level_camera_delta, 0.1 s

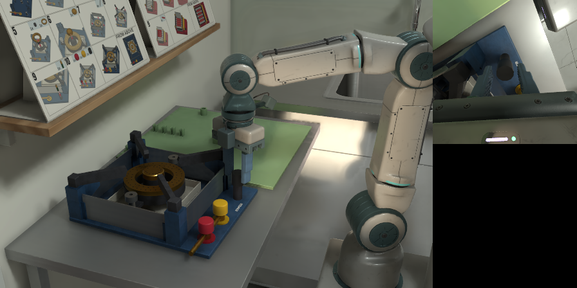R 40 546 984, 0 100 0, 69 0 -73, 40. Base. Camera 623, 0 43 90, 100 1 0

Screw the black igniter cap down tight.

R500500500500446500500 B500500500
